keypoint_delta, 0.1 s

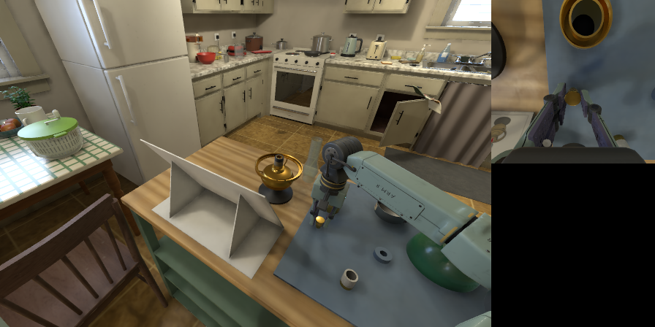R 232 518 430, 0 100 0, 84 0 -54, 24. Base. Head 29 35. Camera 1364, 0 58 81, 100 0 0

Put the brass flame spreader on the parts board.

R500500500505500498496500504 B500500500
